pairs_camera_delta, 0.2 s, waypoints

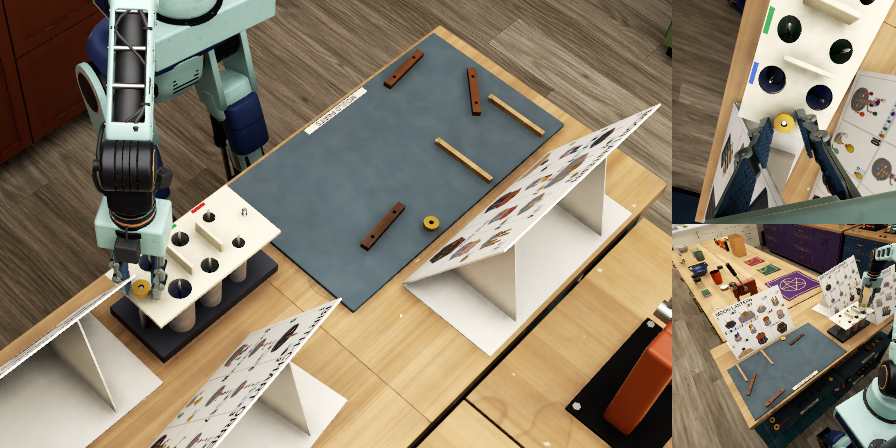R -293 89 1630, -9 59 81, 99 15 0, 36. Base. Camera 1539, 9 -58 -81

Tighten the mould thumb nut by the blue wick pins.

position x=+1 y=+0 z=+0 rotation rx=-0.1 ry=+0.4 rz=+0.5 grip=-16 | base forward=+0 left=+0 turn_left=+0.0
